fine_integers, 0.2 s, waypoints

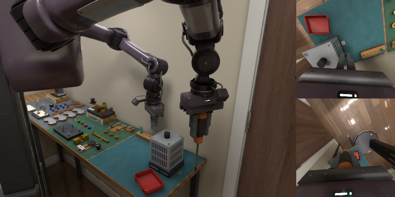R 431 -250 334, 0 0 -100, -100 -1 0, 29. L 423 100 172, 2 1 -100, -5 100 1, 8. Base. Camera 116 -721 647, 30 88 -36, 94 -33 -1
43127,-25037,33356,-22337,22053,64,2884,42312,10005,17190,-706,31229,148,778,0,0,0

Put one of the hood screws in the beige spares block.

43127,-24961,33410,-22346,22057,48,27,44041,14013,14517,-1517,31028,66,36,1,0,-1
